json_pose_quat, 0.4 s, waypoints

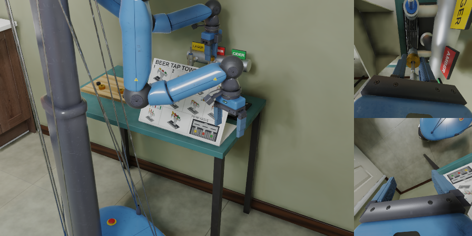R 290 -401 236, 1 -1 -100, 0 100 -1, 94. L 637 47 271, 0 0 -100, 99 14 0, 34. Base. Camera -616 -1202 969, 55 66 -50, 76 -64 -1
{"right": {"position": [0.290, -0.401, 0.236], "rotation": [0.007, 0.000, 1.000, -0.006], "gripper": 0.094}, "left": {"position": [0.637, 0.047, 0.271], "rotation": [0.001, 0.656, 0.755, -0.002], "gripper": 0.034}, "base": [0.000, 0.000, 0.000]}

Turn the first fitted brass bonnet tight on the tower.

{"left": {"rotation": [0.000, 0.931, 0.366, -0.002], "gripper": 0.000}}
